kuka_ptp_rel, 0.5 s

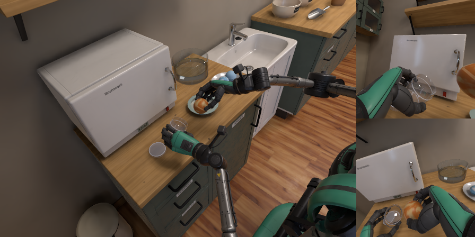R joints 73 23 -57 107 31 -71 107, 580 79 176, 27 74 -61, 94 -34 1, 46, tips 15 16 124, 21 76 125, 4 78 125, -12 71 122, -27 73 110. L joints 26 45 -30 119 -22 -49 112, 615 200 99, 81 -37 -46, -58 -61 -54, 58, tips 16 -9 125, 21 -82 125, 4 -83 125, -13 -81 122, -28 -77 109. Torso joints 231. Camera 174 521 727, 55 -42 -72, -70 -71 -11

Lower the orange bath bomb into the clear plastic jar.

R: PTP_REL {A1 -2.83, A2 -0.54, A3 0.06, A4 0.62, A5 -4.53, A6 2.09, A7 5.08}
R: GRIP(31.3)
L: PTP_REL {A1 2.18, A2 -4.10, A3 -6.13, A4 3.05, A5 -6.35, A6 -5.69, A7 -6.47}
L: GRIP(43.3)
L: SET_thumb({thumb_x -1.6, thumb_y 0.3, thumb_z -0.1})
L: SET_little({little_x 0.0, little_y 1.2, little_z 0.0})
